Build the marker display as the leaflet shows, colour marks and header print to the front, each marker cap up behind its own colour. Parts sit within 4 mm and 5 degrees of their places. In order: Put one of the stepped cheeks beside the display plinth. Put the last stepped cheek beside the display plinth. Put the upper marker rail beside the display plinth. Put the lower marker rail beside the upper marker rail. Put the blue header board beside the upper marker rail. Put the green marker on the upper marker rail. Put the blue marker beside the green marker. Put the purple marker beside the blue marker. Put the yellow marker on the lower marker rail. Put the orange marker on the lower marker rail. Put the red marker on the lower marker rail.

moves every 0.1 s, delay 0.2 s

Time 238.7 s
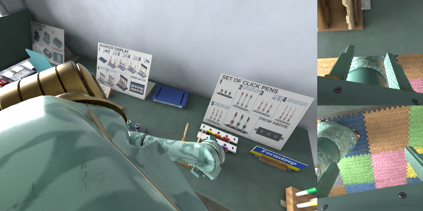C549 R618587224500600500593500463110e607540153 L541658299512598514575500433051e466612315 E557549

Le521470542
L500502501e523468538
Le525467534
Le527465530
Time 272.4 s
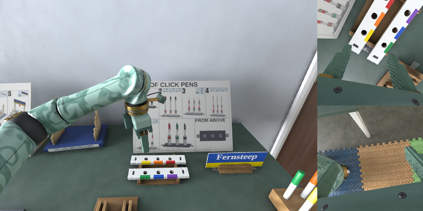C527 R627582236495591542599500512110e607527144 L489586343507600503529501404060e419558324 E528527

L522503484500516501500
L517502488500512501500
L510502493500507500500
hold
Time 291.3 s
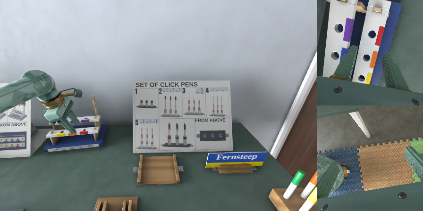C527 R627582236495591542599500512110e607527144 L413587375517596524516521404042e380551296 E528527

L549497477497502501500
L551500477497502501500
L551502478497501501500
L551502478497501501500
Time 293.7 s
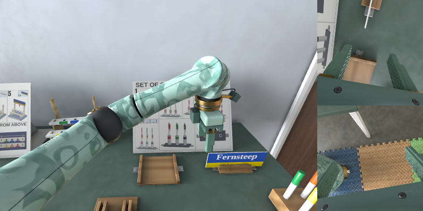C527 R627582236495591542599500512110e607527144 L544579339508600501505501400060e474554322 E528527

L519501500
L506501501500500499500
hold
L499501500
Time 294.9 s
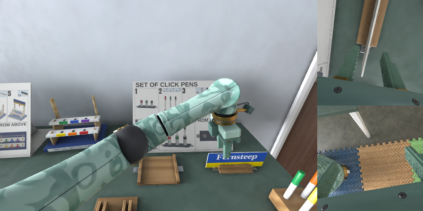C527 R627582236495591542599500512110e607527144 L555598345520598501503500400036e480568317 E528527

L500512500
L500506500
hold
hold
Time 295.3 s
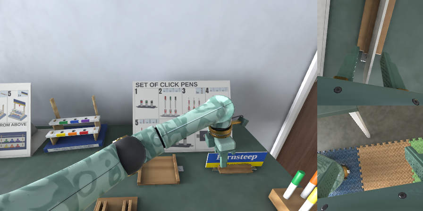C527 R627582236495591542599500512110e607527144 L555606345521598501503500400036e479572316 E528527

L500500500500500500464
hold
hold
hold
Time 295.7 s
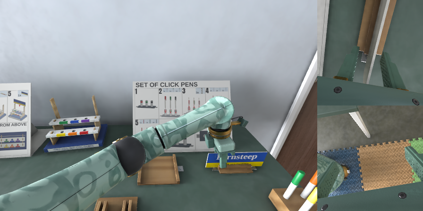C527 R627582236495591542599500512110e607527144 L555606345521598501503500400006e479572316 E528527

hold
hold
L500487500
L498473500
L490462502
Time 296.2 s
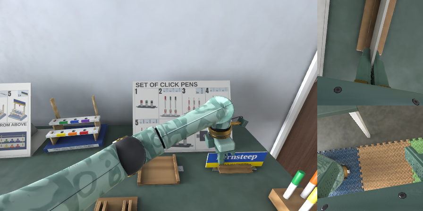C527 R627582236495591542599500512110e607527144 L555604345521598501503500400002e479571316 E528527

L478461505500498500500
L464467508500497500500
L452476510499496500500
L445483511499496500500
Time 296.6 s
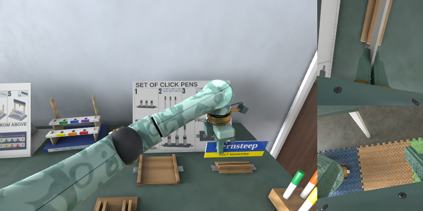C527 R627582236495591542599500512110e607527144 L549590347521598502505501400002e472564321 E528527

L443488512499496500500e452493513
L443492512499496501500e452493509
L442493512499495501500e451491507
L442494512499495501500
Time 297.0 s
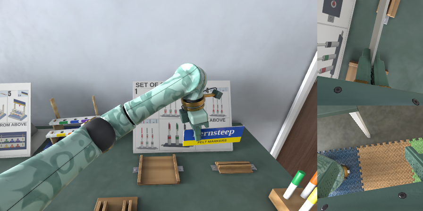C527 R627582236495591542599500512110e607527144 L527583351522597503511501401002e452564327 E528527

L442494512499496501500
L442494511499496500500
L443494511499496500500
L451496510499496501500e464491493
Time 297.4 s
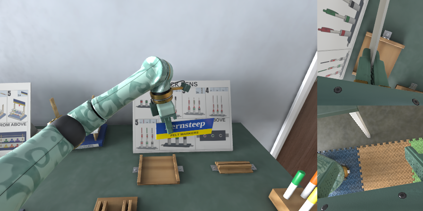C527 R627582236495591542599500512110e607527144 L501579357521598505518501402002e431561327 E528527

L462497508500497501500e475492494
L478499504
L491500501500499500500
hold
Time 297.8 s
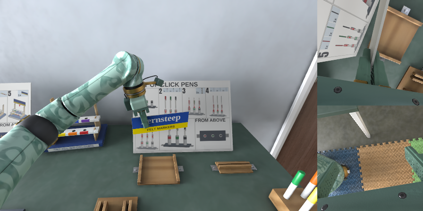C527 R627582236495591542599500512110e607527144 L485577360521598505522501402002e419560324 E528527

hold
R499498499e498491500 L500498499e497484500
R499490498e496478500 L499489499e492466497
R499482498e496468500 L498480499e491453494
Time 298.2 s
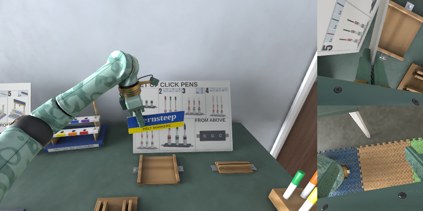C527 R627582236495591542599500512110e607526144 L485577360520598505523500403002e418559324 E528527

R500478498e497466500 L498477499501500499500e493452492
R500481500e499471501 L500481499e497460493
R500489501e500479501 L501489501500500500500e500471495
Re500488502 L501498501499500500500e501483498
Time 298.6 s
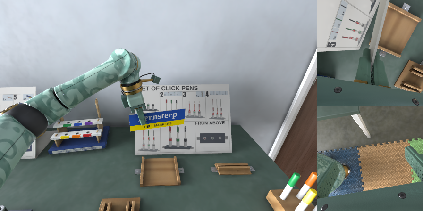C527 R629581239495591542599500512110e608522149 L486576364521598506523501403002e417550324 E528527

hold
R500502500 L500502500
hold
hold
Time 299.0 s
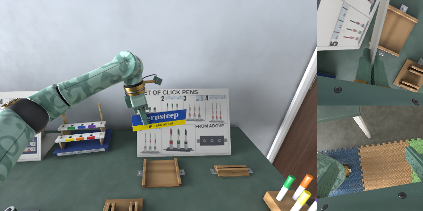C527 R630583241495591542599500512110e610523150 L487578365521598505523500403002e418550325 E528527

B500501499
B497505497
B491511492
B485518487
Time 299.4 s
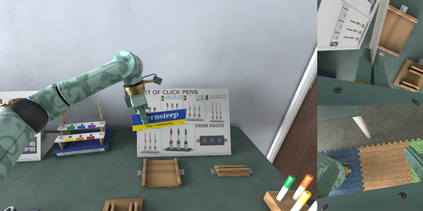C527 R630583241495591542599500512110e609522150 L487578365520598505523500403002e418550325 E528527

R498499498 B480525482
B476532478
B473537475
B470541472
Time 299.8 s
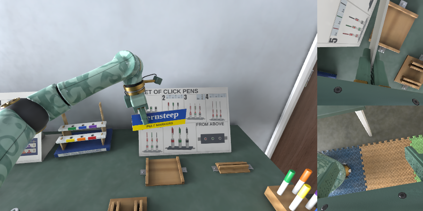C527 R630583241495591542599500512110e606522149 L487578365521598505523500403002e417550325 E528527

B468544470
L499501499 B467545469
B467545469
B467544470
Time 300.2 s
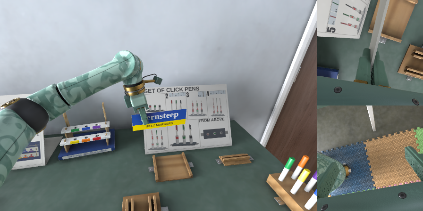C527 R630583241495591542599500512110e609523150 L487578365521598505523500403002e418550325 E528527

B469541471
B472537474
B476532478
B480526482
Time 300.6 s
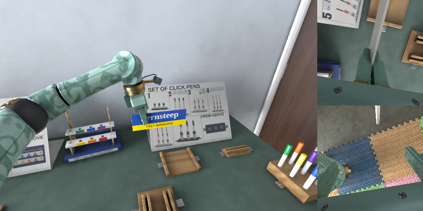C527 R630583241495591542599500512110e610523150 L487578365521598505523500403002e418550325 E529527

B485520486
B491512492
hold
hold
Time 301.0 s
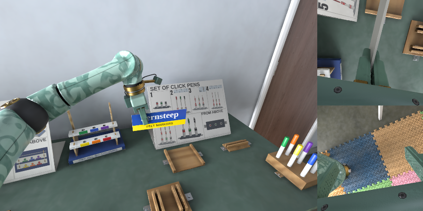C527 R630583241495591542599500512110e610523150 L488578365521598505523500403002e419550325 E529527

hold
hold
L496500500
L483498503500499500500
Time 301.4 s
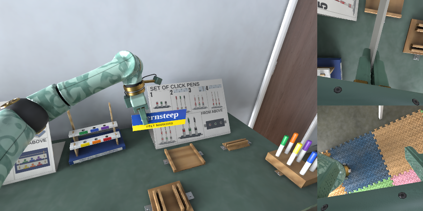C527 R630583241495591542599500512110e609522150 L487578365521598505523500403002e418550325 E528527

L467494506500497500500
L453491508500496500500
L447490510500496500500
L446490510500496500500
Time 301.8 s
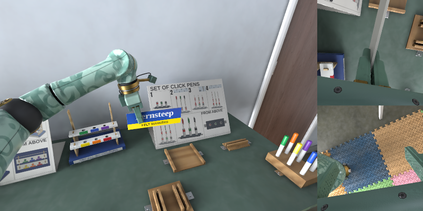C527 R630583241495591542599500512110e609522150 L475575368520598506526500403002e410549322 E528527

L446490510500496500500
L446490510500495500500
L446490510500495500500
L446490511500496501500
